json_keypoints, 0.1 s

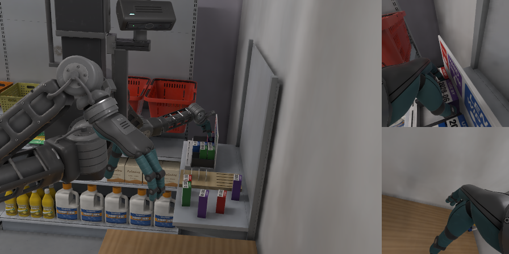R 174 -491 564, 1 0 -100, 87 -49 1, 96, tips 15 -12 123, 21 106 124, 4 106 125, -13 107 122. L 522 764 113, 40 -4 -91, -11 -99 0, 40, tips 14 -8 124, 15 -83 125, 6 -44 64, -10 -43 56. Base. Camera 211 -1143 953, 9 92 -38, 99 -7 7
{"right": {"points": [173.2, -490.3, 684.1, 123.8, -462.0, 563.6, 224.6, -519.4, 564.6], "thumb": [14.9, -12.0, 123.1], "index": [21.1, 105.7, 124.2], "middle": [3.9, 106.3, 125.3], "ring": [-12.5, 106.7, 121.6]}, "left": {"points": [473.4, 769.8, 222.6, 518.4, 734.5, 112.9, 524.9, 794.4, 112.8], "thumb": [14.5, -8.2, 124.4], "index": [14.7, -82.7, 125.4], "middle": [6.5, -44.2, 63.6], "ring": [-10.4, -42.8, 56.4]}, "base": [0.0, 0.0, 0.000]}

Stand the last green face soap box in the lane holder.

{"left": {"points": [473.5, 769.8, 224.6, 518.5, 735.0, 114.9, 524.9, 793.9, 114.8], "thumb": [14.6, -9.2, 124.4], "index": [14.7, -82.9, 125.4], "middle": [6.5, -43.2, 70.6], "ring": [-10.4, -39.8, 63.4]}}
